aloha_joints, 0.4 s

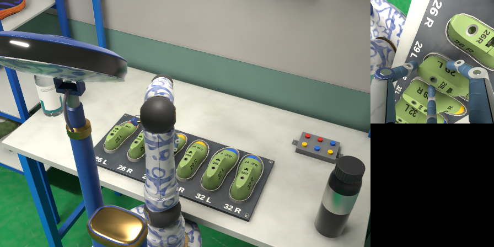R joints -57 1 -30 118 4 76 25, 305 141 80, -25 -5 -97, 97 -1 -24, 66, tips 0 -41 146, 36 20 146, -36 19 146. Torso joints 505. Base. Camera -656 -405 1156, 69 32 -65, 42 -91 1
[-0.987, 0.011, -0.529, 2.055, 0.073, 1.321, 0.438, 0.46, 0.000, -0.041, 0.146, 0.036, 0.020, 0.146, -0.036, 0.019, 0.146, 0.505, 0.000, 0.000, 0.000]

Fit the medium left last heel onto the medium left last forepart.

[-1.101, -0.261, -0.577, 2.157, -0.146, 1.220, 0.600, 0.48, 0.000, -0.042, 0.146, 0.037, 0.021, 0.147, -0.037, 0.020, 0.146, 0.505, 0.000, 0.000, 0.000]
